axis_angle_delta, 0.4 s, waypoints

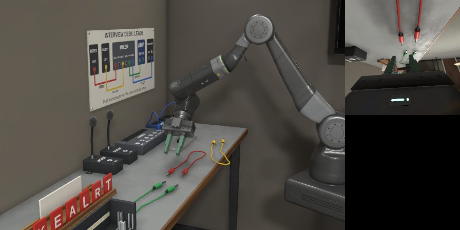R 466 396 883, -30 64 -71, -90 -43 0, 35. Base. Camera -569 1371 1342, 71 -67 -22, -68 -73 0

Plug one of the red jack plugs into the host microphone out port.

position: 0.0 0.0 -6.6; rotation: -0.66 0.75 0.00 0.1
base: 0.0 0.0 0.0
